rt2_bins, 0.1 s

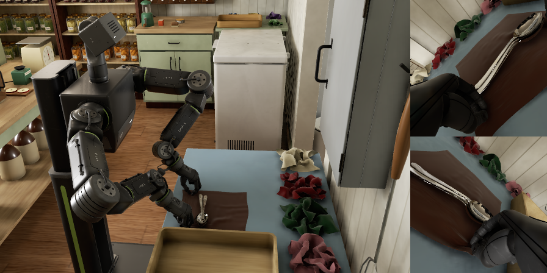R 361 -215 771, 0 0 -100, 100 0 0, 0, tips 14 41 100, 19 48 103, 4 48 103, -8 34 52, -18 33 47. L 357 -31 771, 0 0 -100, -100 0 0, 0, tips 13 -35 102, 19 -48 104, 5 -48 104, -8 -33 54, -18 -33 49. Base. Camera 596 -1253 1675, -13 87 -47, 99 13 -3

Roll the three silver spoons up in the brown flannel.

0 128 128 127 128 128 128 255 128 129 127 128 127 127 128 128 128 128 128 127 129 129 127 128 128 128 128 128 128 242 128 126 129 128 131 128 128 131 129 128 128 128 128 128 128 128 128 128
